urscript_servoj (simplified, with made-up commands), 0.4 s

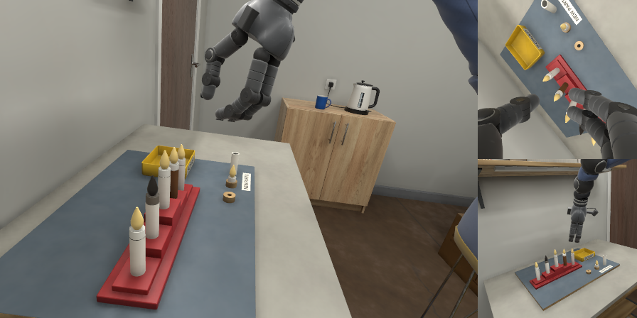R joints 139 8 -114 104 -65 19 34, 750 107 1096, 41 -1 -91, -79 50 -36, 43, tips 0 -39 177, 15 26 178, -15 26 178. Torso joints 502. Camera 606 588 1198, 19 -91 -38, -96 -25 12
servoj([2.4336, 0.1443, -1.9891, 1.8085, -1.1393, 0.3386, 0.6020])
rq_move(184)
set_thumb([0.000, -0.039, 0.177])
set_index([0.015, 0.026, 0.178])
set_middle([-0.015, 0.026, 0.178])
set_torso([0.502])

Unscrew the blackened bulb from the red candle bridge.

servoj([2.2982, 0.1159, -1.8862, 1.6984, -1.0439, 0.2562, 0.9452])
rq_move(216)
set_thumb([0.000, -0.023, 0.174])
set_index([0.015, 0.016, 0.176])
set_middle([-0.015, 0.016, 0.176])
